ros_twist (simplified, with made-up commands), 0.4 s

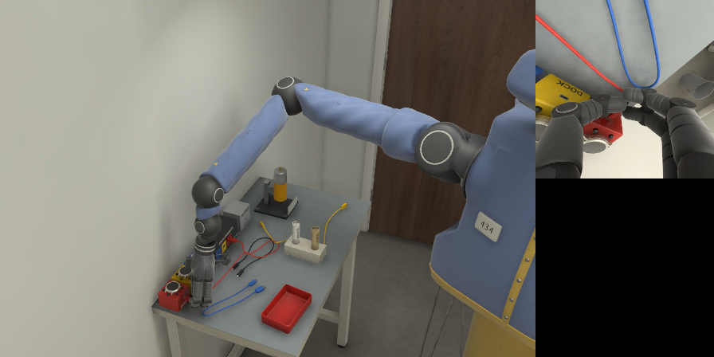R 592 -661 31, 26 4 -96, 36 92 14, 0, tips 0 -9 158, 15 5 160, -15 7 160. Base. Camera 1133 431 1243, -50 -67 -54, -79 61 -2

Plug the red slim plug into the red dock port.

twist: {linear: {x: 0.000, y: -0.001, z: -0.001}, angular: {x: 0.00, y: -0.03, z: 0.00}}
gripper: {position: 0.000}
thumb: {thumb_x: 0.000, thumb_y: 0.000, thumb_z: 0.000}
index: {index_x: 0.000, index_y: 0.000, index_z: 0.000}
middle: {middle_x: 0.000, middle_y: 0.000, middle_z: 0.000}
cmd_vel: {linear: {x: 0.000, y: 0.000}, angular: {z: 0.000}}
